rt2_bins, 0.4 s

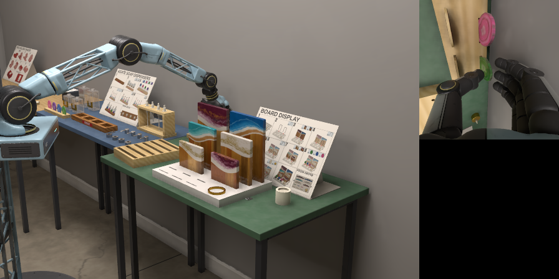R 934 518 89, 35 23 -91, 76 49 42, 20, tips 0 -23 176, 30 20 178, 0 21 178, -30 21 178. Base. Camera 595 -2060 812, 10 95 -29, 99 -10 0

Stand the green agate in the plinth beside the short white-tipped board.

0 128 128 121 128 128 127 220 128 128 128 128 128 128 128 128 128 128 128 128 128 128 128
